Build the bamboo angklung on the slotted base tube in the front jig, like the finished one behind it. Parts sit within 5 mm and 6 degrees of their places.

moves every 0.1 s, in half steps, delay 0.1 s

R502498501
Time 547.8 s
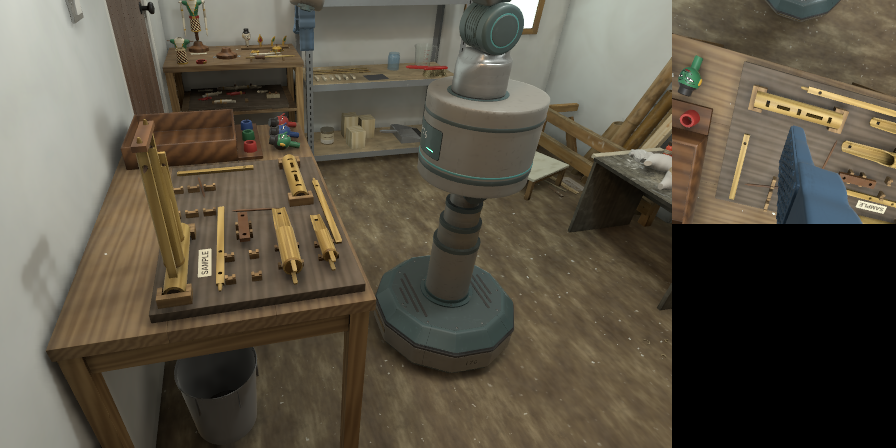C535 R485563518501600500520500402090e567460545

B503503500
B511512500
B521524500
B530535499
B536541499
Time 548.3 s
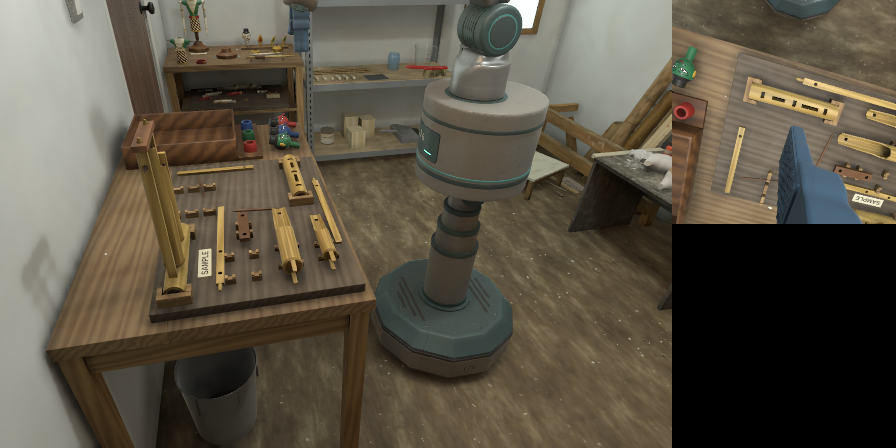C535 R480563511500600500520500402090e564461539

B539544499
B538542499
B533537499
B525528500
B515517500
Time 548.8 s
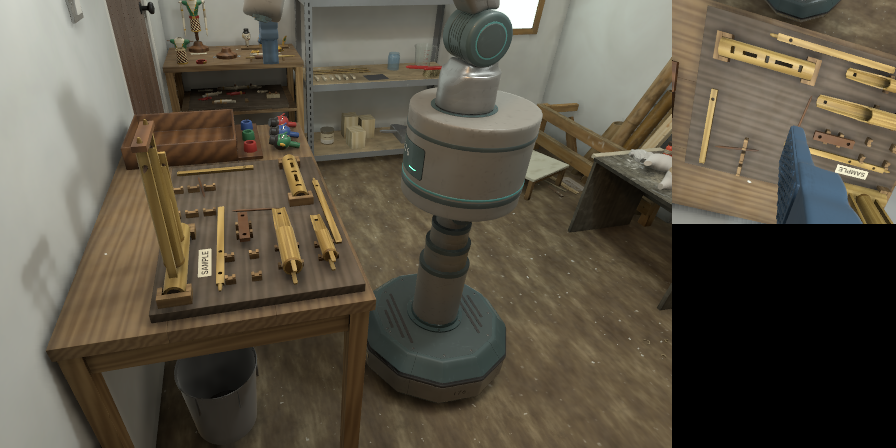C535 R466564486501600500520500402090e550460515

hold
hold
hold
hold
hold
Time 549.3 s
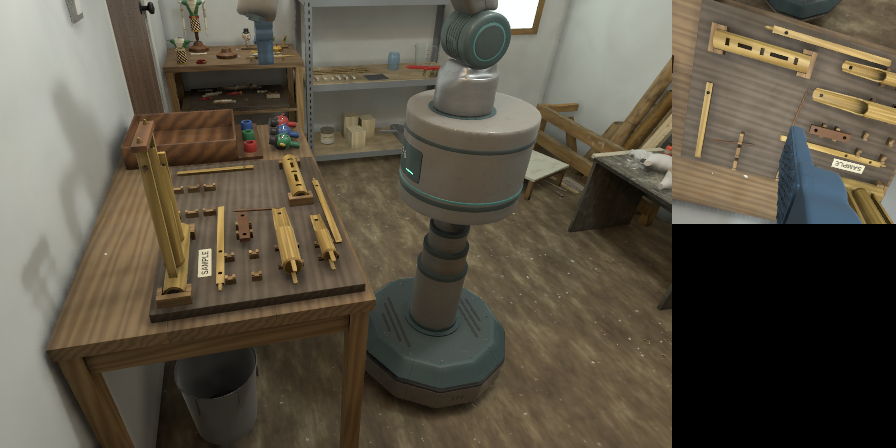C535 R465563484500600500520500402090e548460510

hold
hold
R491512508493500504500
R477530514485498508500
R455556526475496514500
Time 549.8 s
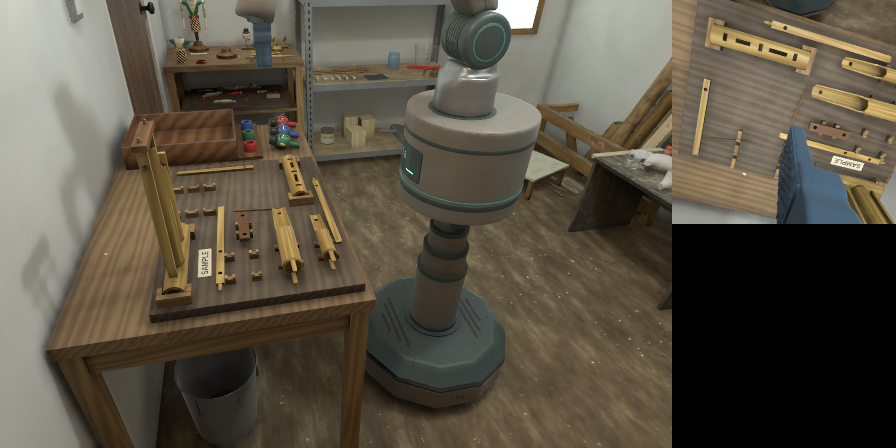C535 R463565484499600497520497402090e547461510

R438574534468496518460
R428586540464496523460
R428588540466496525460
R432584541469500527500
R434580539474502526460
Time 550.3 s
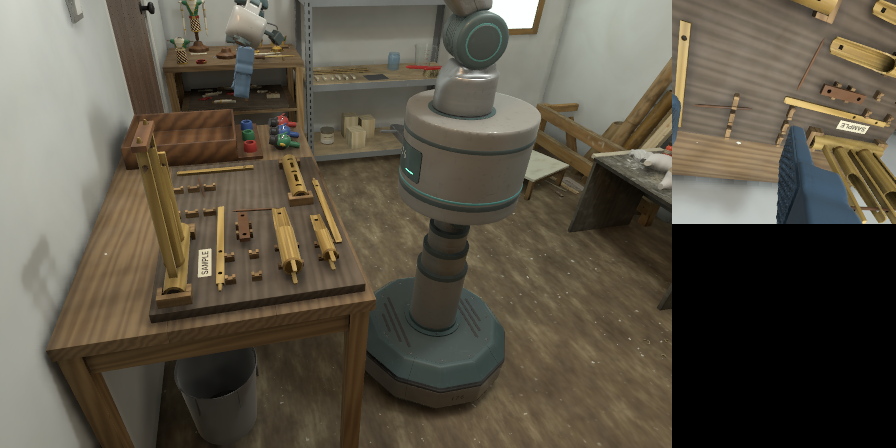C535 R445588493481592466527472408050e531468519

R437578538478504525469
R437576538482504526500
R437576536486506527500
R440576535490508528500
R440576535494512529500
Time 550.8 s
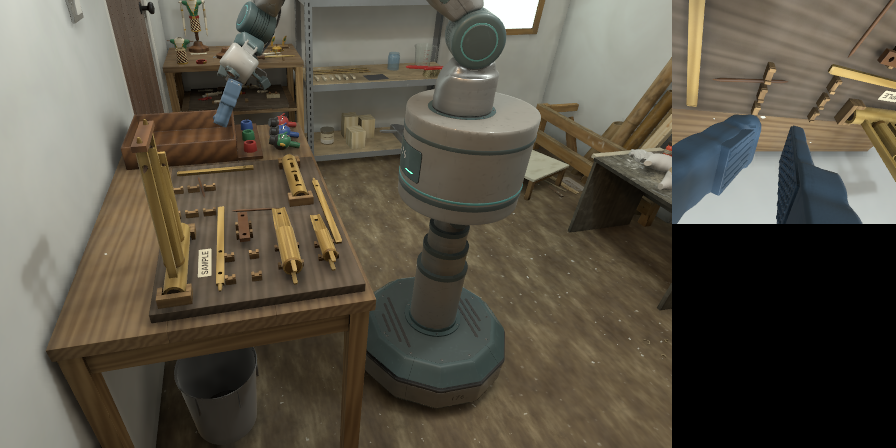C535 R430607502463581454530464412019e516479526

R440576535498514529500
R440576535502516528500
R445576532504518528500
R455570526507518525500
R465562521508516521500
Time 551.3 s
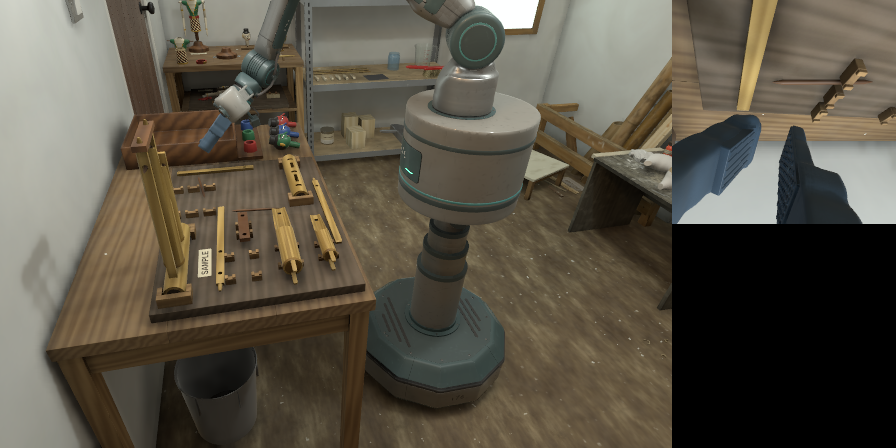C535 R415627511440570460526470408019e501497532

R478544512508512517500
R488526507505510512500
R496508501
hold
R502496499502500501500
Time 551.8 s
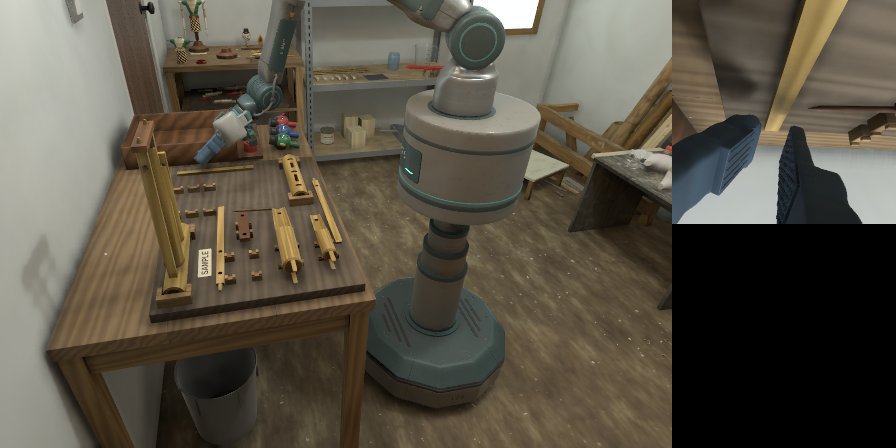C535 R410636514431565469521477405019e495508531

hold
hold
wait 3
R503496497
hold
hold
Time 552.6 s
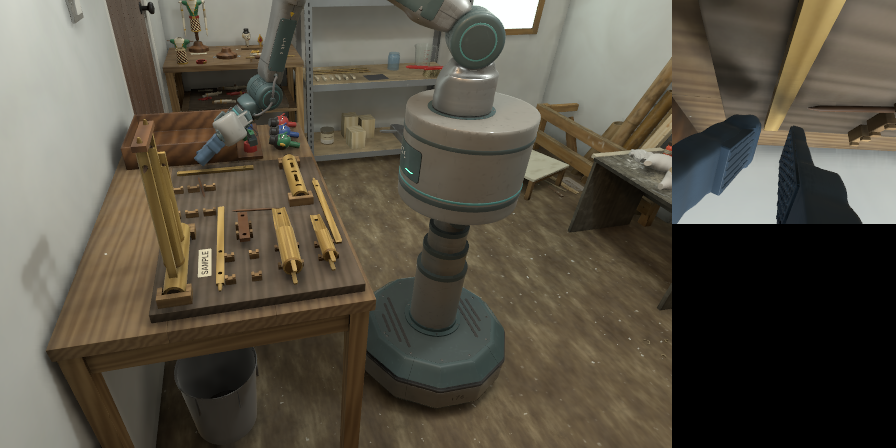C535 R410636514431565469521478405019e495507530

R502496499
hold
R502500499
R504504495
R504510493
R504516493
R504520495
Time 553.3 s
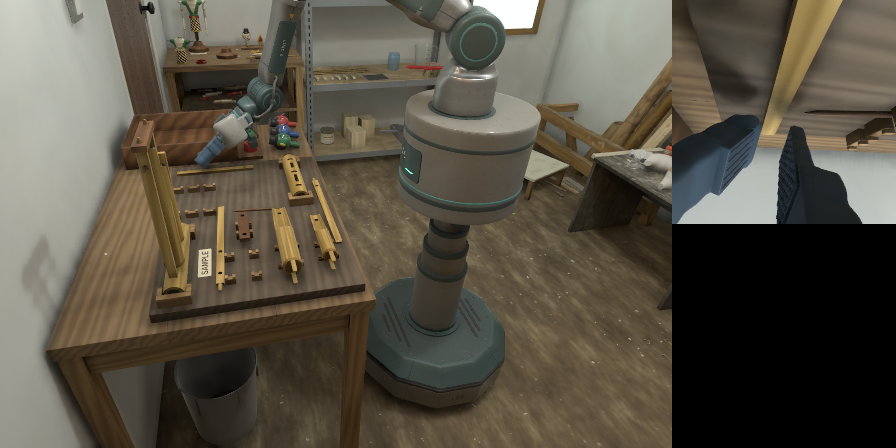C535 R411638513431565469521478405019e494508530

R502520499
R502516501
R500510500
R501504498
hold
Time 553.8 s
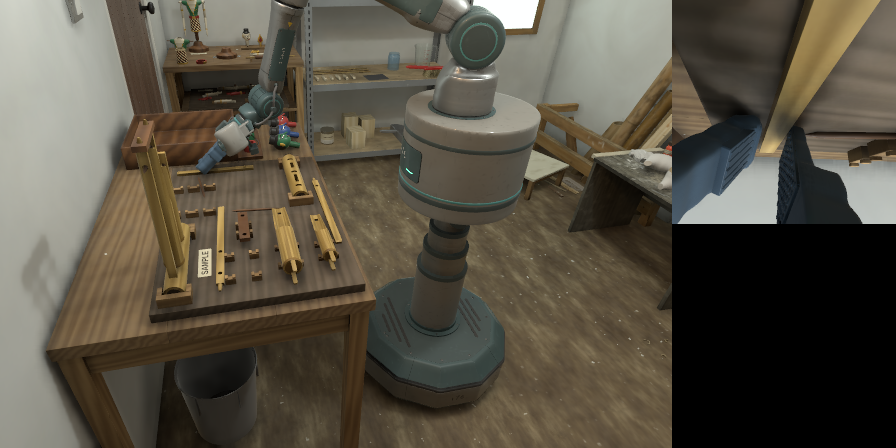C535 R411642513430565469521478405019e492512530

R503504497499500498500
hold
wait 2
R503504497498500499492
hold
hold
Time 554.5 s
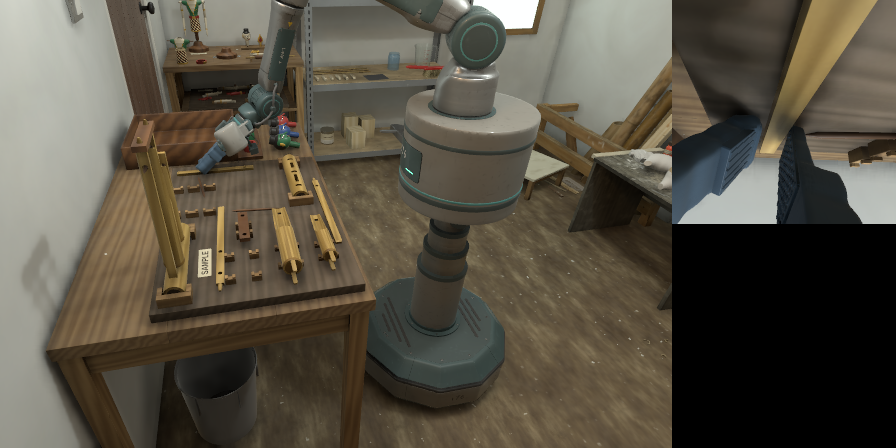C535 R411642513431565470521478405019e492512530

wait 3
R502502499500500500497
R502502499500500500497
R502502499500500500497
R502502499502500501497
R502502499502500501497
R502502499500500500506
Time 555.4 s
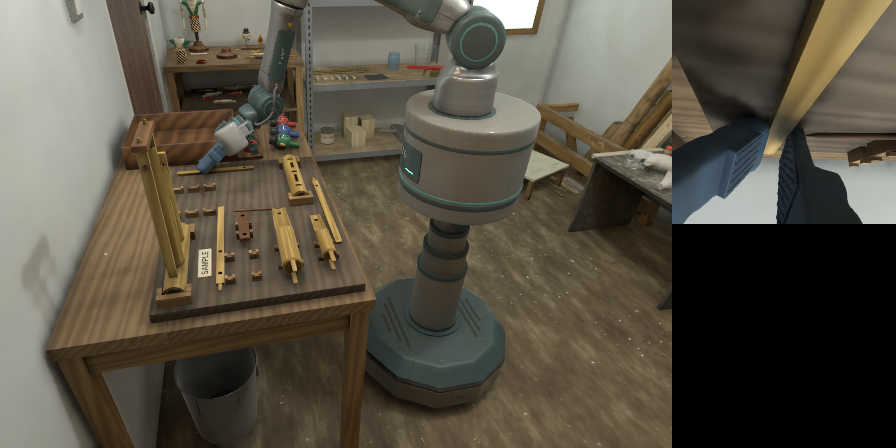C535 R411642513431565469521477405013e492513530

R502498499
R502492499
R503476497
R503456497502496499500
R504446495504486499500
